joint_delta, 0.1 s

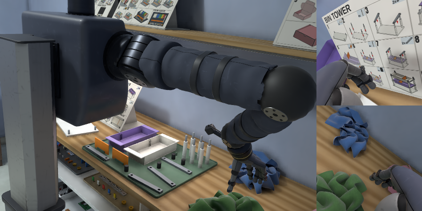R joints 54 95 -99 129 13 -42 87, 359 -403 152, 0 0 -100, 98 -19 0, 96, tips 15 -12 123, 21 106 124, 4 106 125, -13 107 122, -28 104 102. L joints 10 49 -2 91 25 -69 41, 533 534 167, 3 3 -100, -81 -59 -4, 30, tips 15 -25 124, 24 -69 126, 6 -69 125, -10 -40 66, -22 -40 59. Torso joints 830. Base. Camera -450 -694 653, 74 60 -31, 65 -76 8

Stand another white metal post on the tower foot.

R500500500500500500500500 L481488482571511491486501t500500500i500500500r500500500l500500500 B500500500
